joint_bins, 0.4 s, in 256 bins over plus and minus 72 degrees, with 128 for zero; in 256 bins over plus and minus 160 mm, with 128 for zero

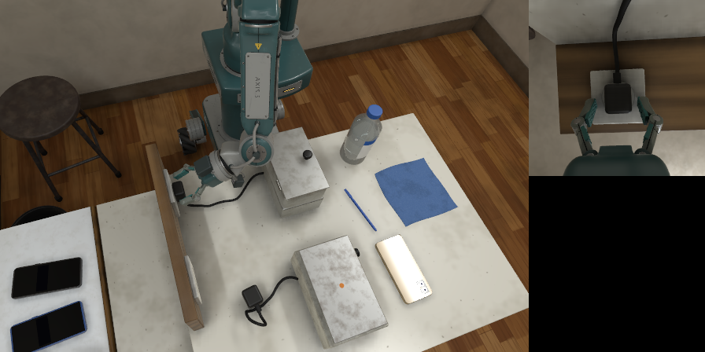R joints 16 30 118 -85 57 142, 439 -292 98, 0 -86 -50, 100 0 0, 56. Base. Camera 820 -277 838, -43 21 -88, 32 94 7

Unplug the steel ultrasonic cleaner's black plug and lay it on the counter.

128 128 127 129 128 128 54 128 128 128
